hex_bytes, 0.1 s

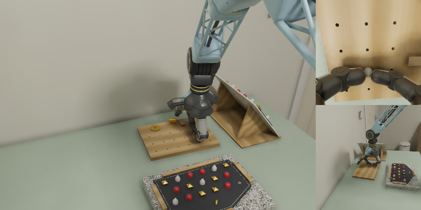R 126 619 835, -1 100 6, -22 -6 97, 7, tips 0 -16 158, 30 119 162, 0 14 160, -30 120 161. Camera 640, 0 52 86, 100 0 0

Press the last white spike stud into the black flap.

8018037F2800800800FFF80081F7ED8007EF8068007E07EB8007D3825
